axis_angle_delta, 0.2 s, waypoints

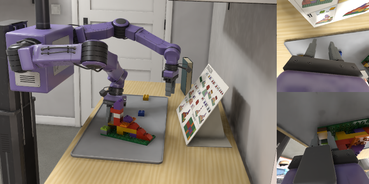R 366 -17 47, -6 -20 -98, 96 -28 0, 31. L 605 268 112, 0 0 -100, -28 -96 0, 42. Base. Camera 688 -1427 655, -14 94 -31, 99 15 3

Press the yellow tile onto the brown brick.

right position: -0.1 -0.1 -1.2; gripper: 2.1
left position: 0.0 0.0 0.0
base: 0.0 0.0 0.0
